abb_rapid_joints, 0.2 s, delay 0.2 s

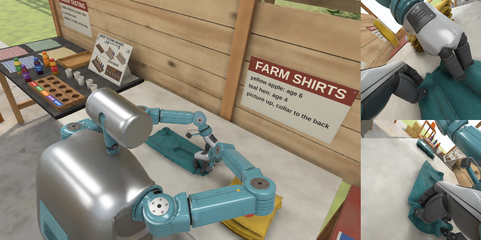R joints 112 41 -109 103 112 -42 -34, 513 -93 17, 0 0 -100, 12 99 0, 4, tips 15 40 122, 20 58 124, 4 58 123. L joints 97 -1 -85 48 105 -58 -42, 616 -89 16, 0 -1 -100, -12 99 -1, 4, tips 16 -40 121, 21 -60 124, 4 -60 124. Torso joints 167. Base. Camera -164 -530 906, 61 52 -60, 67 -74 4
T_ROB_R: MoveAbsJ [112.4,41.0,-109.3,102.7,112.2,-41.8,-33.7], vmax, fine, tool0;
T_ROB_R: g_MoveTo 3.6;
T_ROB_R: Set_thumb [15.3,39.7,121.9];
T_ROB_R: Set_index [20.4,58.4,124.2];
T_ROB_R: Set_middle [4.0,58.4,123.4];
T_ROB_L: MoveAbsJ [97.2,-0.8,-85.4,47.7,105.1,-58.1,-42.1], vmax, fine, tool0;
T_ROB_L: g_MoveTo 4.4;
T_ROB_L: Set_thumb [16.2,-40.2,121.4];
T_ROB_L: Set_index [20.5,-59.5,123.8];
T_ROB_L: Set_middle [4.0,-59.8,123.7];
Set_torso [167.3];
Set_base [0.0,0.0,0.0];

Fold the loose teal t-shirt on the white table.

T_ROB_R: MoveAbsJ [112.0,39.9,-109.3,102.1,111.9,-41.6,-33.2], vmax, fine, tool0;
T_ROB_R: g_MoveTo 0.0;
T_ROB_R: Set_thumb [17.3,51.6,117.9];
T_ROB_R: Set_index [20.4,50.3,121.1];
T_ROB_R: Set_middle [4.0,55.3,122.4];
T_ROB_L: MoveAbsJ [96.9,0.6,-85.6,49.1,104.7,-58.2,-41.9], vmax, fine, tool0;
T_ROB_L: g_MoveTo 0.0;
T_ROB_L: Set_thumb [17.2,-49.7,117.9];
T_ROB_L: Set_index [20.3,-50.8,120.8];
T_ROB_L: Set_middle [4.1,-56.2,122.7];
Set_base [0.1,0.0,0.0];
